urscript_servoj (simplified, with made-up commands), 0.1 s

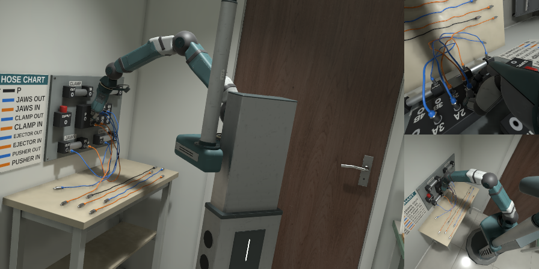R joints -36 41 81 33 -116, 623 369 294, 79 -9 -61, -47 54 -69, 0, tips 18 34 106, 19 57 108, 6 37 72. Torso joints 746. Base. Camera -1212 879 602, 85 -50 -18, -48 -86 15
servoj([-0.6348, 0.7146, 1.4112, 0.5760, -2.0248])
rq_move(255)
set_thumb([0.018, 0.034, 0.106])
set_index([0.019, 0.057, 0.108])
set_middle([0.006, 0.037, 0.072])
set_torso([0.746])
set_base([0.000, 0.000, 0.0000])

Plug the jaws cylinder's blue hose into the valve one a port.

servoj([-0.6344, 0.7232, 1.3957, 0.5818, -2.0255])
set_thumb([0.019, 0.048, 0.098])
set_index([0.021, 0.043, 0.099])
set_middle([0.006, 0.037, 0.071])
set_base([0.000, 0.000, -0.0002])
